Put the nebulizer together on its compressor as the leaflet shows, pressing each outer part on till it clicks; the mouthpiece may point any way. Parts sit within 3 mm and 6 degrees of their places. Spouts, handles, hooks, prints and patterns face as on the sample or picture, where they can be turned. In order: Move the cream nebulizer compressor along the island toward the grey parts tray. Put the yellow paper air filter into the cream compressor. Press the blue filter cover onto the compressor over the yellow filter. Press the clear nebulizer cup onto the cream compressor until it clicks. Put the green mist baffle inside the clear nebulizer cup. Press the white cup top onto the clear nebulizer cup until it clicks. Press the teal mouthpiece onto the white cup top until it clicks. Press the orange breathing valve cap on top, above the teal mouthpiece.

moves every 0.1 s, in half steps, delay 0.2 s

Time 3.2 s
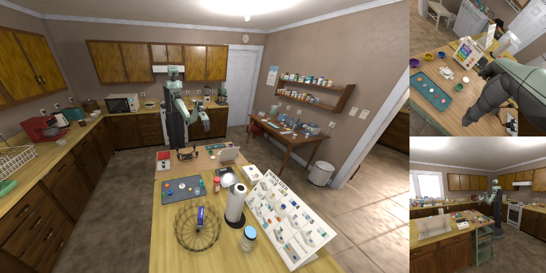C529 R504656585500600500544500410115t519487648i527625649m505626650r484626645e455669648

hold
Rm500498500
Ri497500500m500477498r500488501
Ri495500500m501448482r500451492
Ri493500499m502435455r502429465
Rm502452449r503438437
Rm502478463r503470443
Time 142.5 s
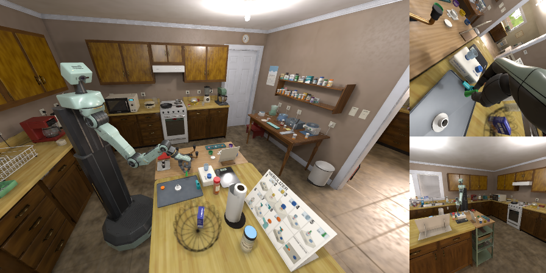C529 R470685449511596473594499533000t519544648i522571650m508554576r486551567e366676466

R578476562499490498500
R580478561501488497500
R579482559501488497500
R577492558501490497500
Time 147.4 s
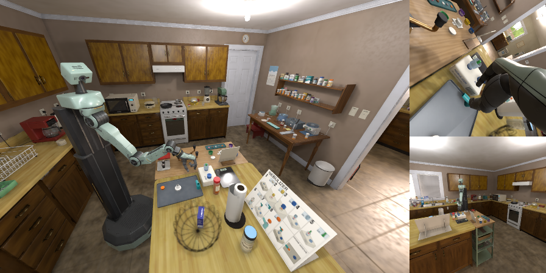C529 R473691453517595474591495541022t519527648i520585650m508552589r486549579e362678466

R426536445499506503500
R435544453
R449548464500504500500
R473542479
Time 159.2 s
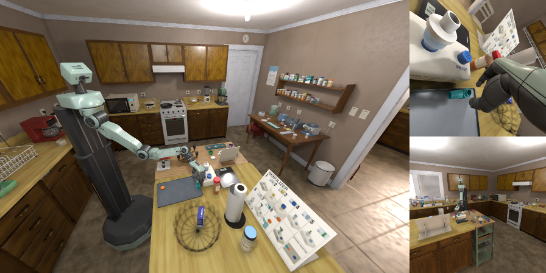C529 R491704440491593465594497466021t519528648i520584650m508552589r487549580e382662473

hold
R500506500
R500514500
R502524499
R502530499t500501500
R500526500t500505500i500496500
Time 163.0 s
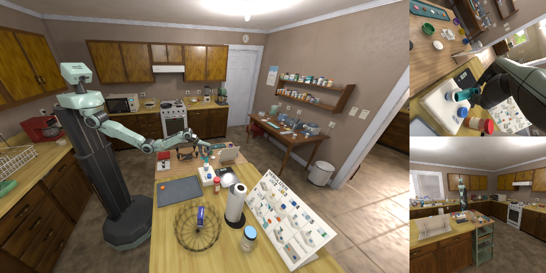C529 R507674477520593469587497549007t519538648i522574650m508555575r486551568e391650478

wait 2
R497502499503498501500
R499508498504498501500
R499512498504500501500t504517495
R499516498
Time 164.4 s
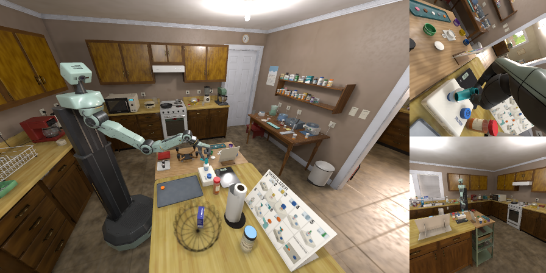C529 R507677477520594472587496549007t520538648i522574650m508555575r486551568e390652477

R500512500t505531488i505470487
R500518500t506533487i506468486
R500524500t506534486i506468486
R499528498
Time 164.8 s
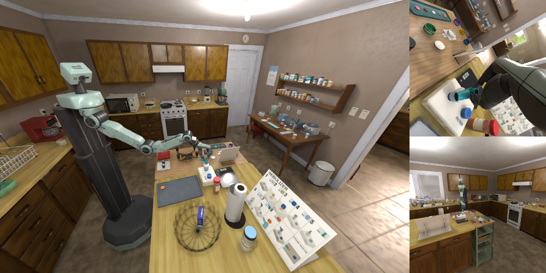C529 R507678477520594472587496549006t519538648i521573650m508554576r486551568e390652477

R499534498
R501538497
Rt505533486i506467485m500501499
hold
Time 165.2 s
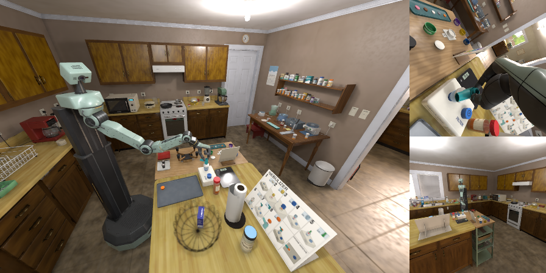C529 R507679477521594472587495549005t518539648i521573650m508554576r486551568e389653477

hold
R500520500t505530488i505470487
R500512500t505527490i504472489
R502502499t505526491i504474490
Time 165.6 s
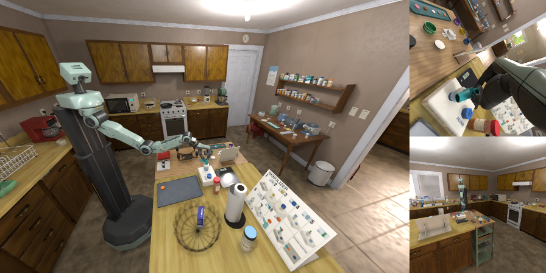C529 R507680477521594472587495549005t518539648i522573650m508554575r486551568e389653477

R499494498t505525492i504476491
R499494498t504524492
Ri504477491
R500494500t503523492
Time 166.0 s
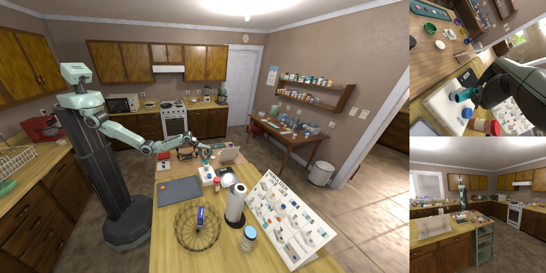C529 R507680477520594472587496549006t518539648i521573650m508554575r486551568e390653477

hold
R500496500t503518494i503483494
R500498500t501506499i501494499
Rt499500500i499500500
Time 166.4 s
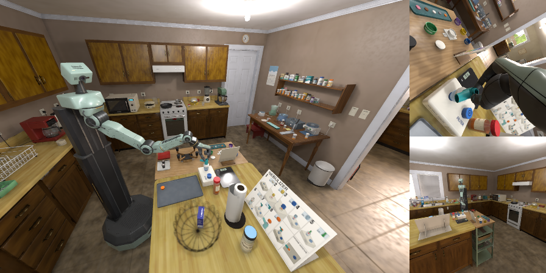C529 R507679477519594472587496549006t518538648i521573650m508554575r486551568e390652477

R498500501t499500500i499501500
Rt500500499
Rt500500499i500501499
Rt501498500i500503500
Rt501493500i499507500m500498503r500499503
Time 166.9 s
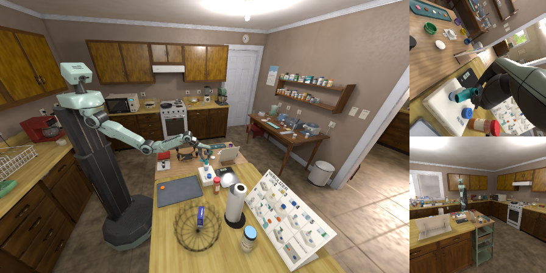C529 R507679477520594472587496549010t518536648i521575650m508554575r486551568e390652477

Rt501492500i499508500m500500505r500498507
Rt501494500i499505500m500499510r500497508
Rt501498500m500498509r500498508
R500498500t501499500i500501500m500498506
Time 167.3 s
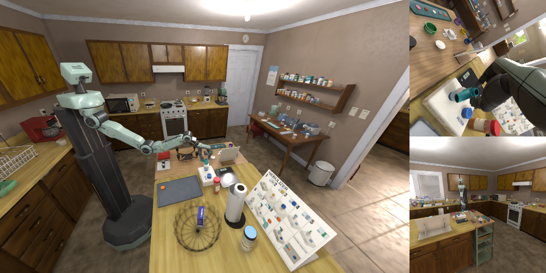C529 R507679477520594472587496549020t519529648i520583650m508553580r487549574e390652477

R500484500t501496500i500504500m499499504r500500503
R495470497t500496500r500500502
R468462485500494500500m500501502
R438466469501486502500m500501502
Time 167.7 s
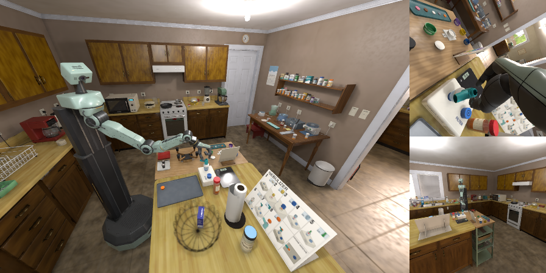C529 R507677477520594472587496549023t520527648i520586650m508551587r487548579e390652477

R416486459501480502500
R406510454501478504500
R404528454499478504500
R407534456499478504500
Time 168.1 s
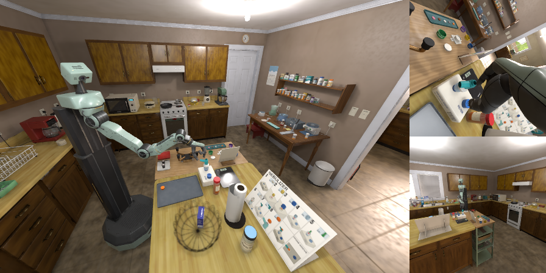C529 R492672471523594475581496559026t519525648i520588650m508552589r487548580e385659472

R407540456502478506500
R406540454502480506500
R409542455501480504500
R409542455499478504500
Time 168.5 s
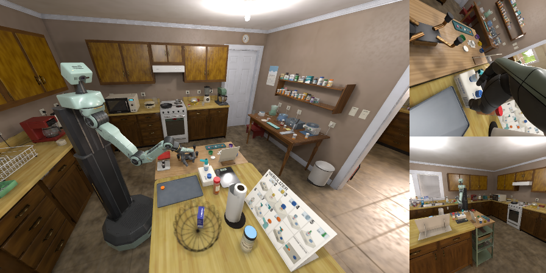C529 R471679461525594479570497571026t519525648i520588650m508552589r487548580e371671465

R409542455499478504500
R409544457501478504500
R409544457501478504500
R409544455499480504500
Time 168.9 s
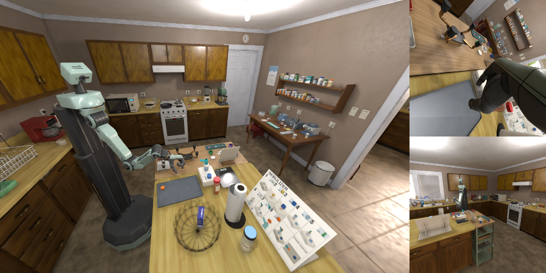C529 R449689450528595484556498583026t519525648i520588650m508552589r487548580e354682459

R411546456499480504500
R414550458501480504500
R419556462501482504500
R432558469499484504500
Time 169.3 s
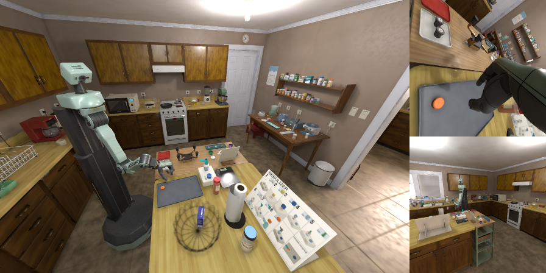C529 R429699441529595488542498591026t519525648i520588650m508552589r487548580e341687457

R461550481499490504500
R487536493
R500522500
hold
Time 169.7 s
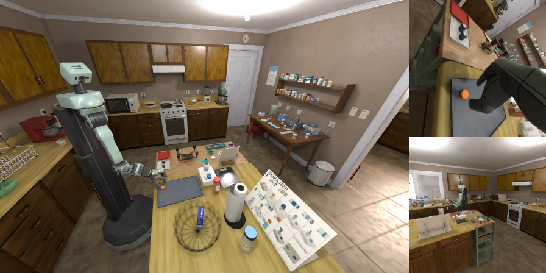C529 R419710437528596491535499594026t519525648i520588650m508552589r487548580e335690458

R500502500
hold
hold
hold
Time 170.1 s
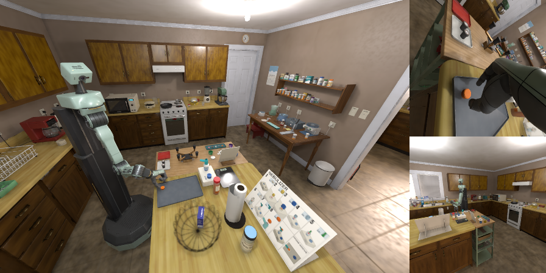C529 R420711437528596490535499594026t519525648i520588650m508552589r487548580e334690458

R500508500
R498518501
R497530499
R499538498t500501500i500498500
R500532500t500505500i500495500
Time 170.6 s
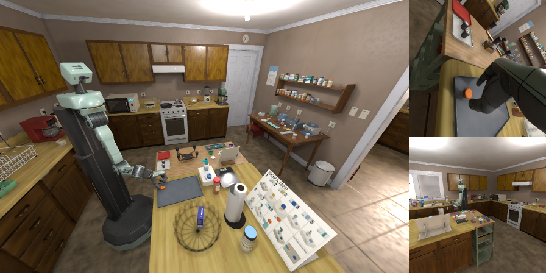C529 R419714437527596490535499594026t519525648i520588650m508552589r487548580e333690459

R500520500
R500510500i500495500
Rt500503500i500495500
Rt500503500i500495500
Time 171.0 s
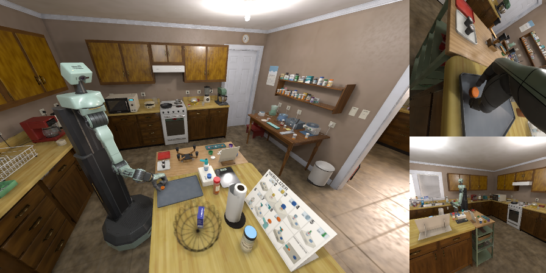C529 R419720436527596490535499594021t520528648i520584650m508552589r487548580e332691460

Ri501494500
Rt500503500i501494500
Rt500503501i501494500
Rt500500501i501493499
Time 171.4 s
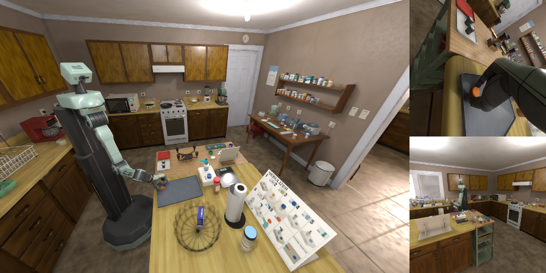C529 R419720436528596490535499594015t520532648i520580650m508552589r487548580e332691460

Rt500505499i501493498m500500499r500500499
Rt501512496i502487496m500500496r500500497
R500500500t502519494i503483494r500500496
R500488500t502515496i502486496m500500496
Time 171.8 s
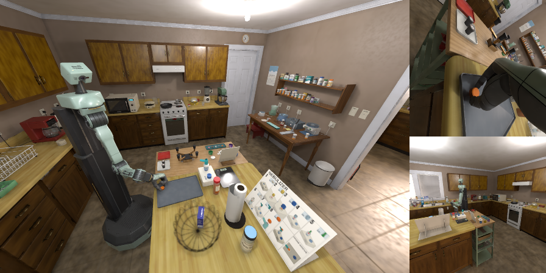C529 R419720436528596490535499594014t519531649i521576650m508552589r487548579e332691460

R505472503t501513497i501488497m500500496r500500496
R522452510500502500500t501507498i500494498m500500496
R542438520500506500500t501507499m500500496r500500497
R561440529500508500500i501493498m500500496r500501497
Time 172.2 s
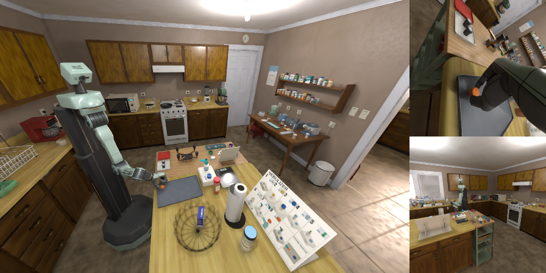C529 R420716437527596490536499593012t520533648i521576650m508553584r487548575e333690459

R573444534500510500500m500500496r500501497
R579448538500512500500
R581452538499512498500t501509498i501491498m500501497r500501497
R581454540501512497500t501511497i502489497
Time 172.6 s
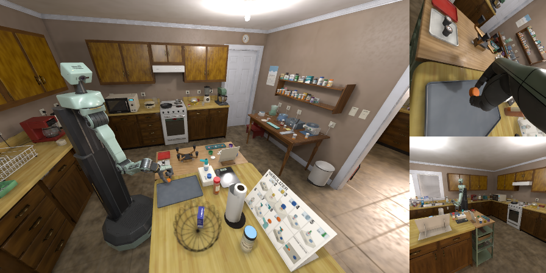C529 R434702443526596488542500591013t520533649i521577650m508553579r487549571e343687457

R581456540501512497500t501513497i502487497m500501498r500501498
R581458540499512498500t501514496i502486496r500502499
R581458540499512498500t501516496i502484495
R583458539501512497500i503483495
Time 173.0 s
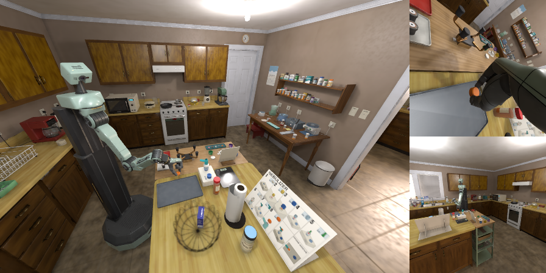C529 R455691453525596485551500586013t520533648i521576650m508554576r487551568e360678459

R583458539501512497500
R583458539499512498500
R581460540499512498500
R583460539499512498500
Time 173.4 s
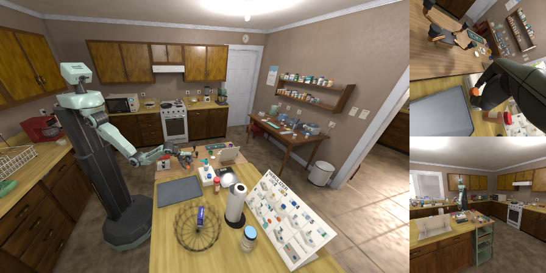C529 R474682462523596483559500581012t520533648i521576650m508554576r486552568e374668462

R583462539499512498500
R584462541499512498500
R583466539499512498500
R580478536499512496500
